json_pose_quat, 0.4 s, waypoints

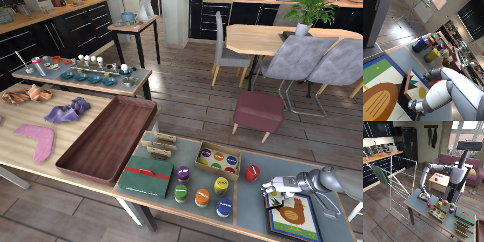R 468 -190 890, 0 0 -100, -12 99 0, 50, tips 12 8 105, 20 70 105, 5 71 105, -8 35 47. Base. Camera 125 31 1510, 64 29 -71, 41 -91 0
{"arm": {"position": [0.468, -0.190, 0.890], "rotation": [0.001, 0.061, -0.998, 0.000], "gripper": 0.050, "thumb": [0.012, 0.008, 0.105], "index": [0.020, 0.070, 0.105], "middle": [0.005, 0.071, 0.105], "ring": [-0.008, 0.035, 0.047]}, "base": [0.000, 0.000, 0.000]}

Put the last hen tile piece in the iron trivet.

{"arm": {"position": [0.468, -0.189, 0.880], "gripper": 0.035, "thumb": [0.013, 0.023, 0.103], "index": [0.019, 0.062, 0.105], "middle": [0.005, 0.064, 0.104], "ring": [-0.008, 0.036, 0.047]}}
